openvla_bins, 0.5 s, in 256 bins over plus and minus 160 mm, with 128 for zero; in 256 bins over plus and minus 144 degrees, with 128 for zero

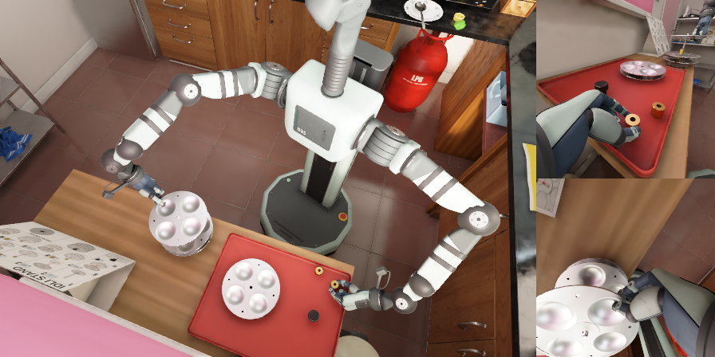R -338 80 1001, 72 68 15, -23 2 97, 0, tips 13 29 104, 19 39 104, 5 40 104, -8 36 47. L 213 339 987, -46 -23 86, 81 -51 29, 9, tips 13 -24 104, 13 -54 105, 5 -37 59, -8 -34 53. Base. Camera 1049, 0 -49 -87

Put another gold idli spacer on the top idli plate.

129 142 152 128 128 128 0 128 128 128 128 128 128 128 128 128 128 128 128 104 106 106 128 128 128 0 128 128 128 128 129 128 128 128 126 128 128 126 128 128 128
